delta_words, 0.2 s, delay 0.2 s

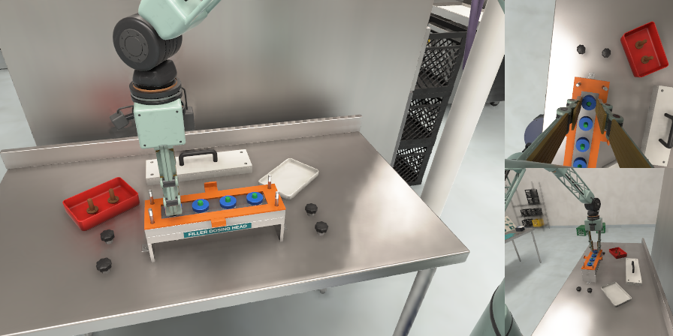R -167 518 628, 0 100 0, -22 0 98, 36. Base. Camera 1505, 1 57 82, 100 -1 0

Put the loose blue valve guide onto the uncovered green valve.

R left 3 down 7 near 1 tipaway 0 close 10 B500500500
